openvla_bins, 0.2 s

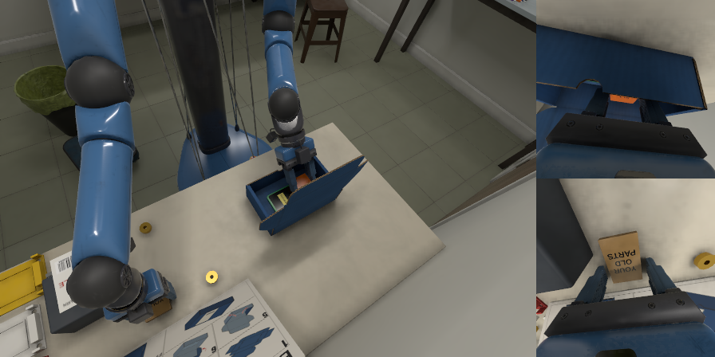R -250 271 555, -3 55 83, 87 -40 29, 69. L 97 14 706, 26 86 44, 86 -42 30, 51. Base. Camera 1453, 6 -50 -87

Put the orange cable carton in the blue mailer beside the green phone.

128 131 132 128 128 128 187 128 132 134 128 128 128 133 128 128 128
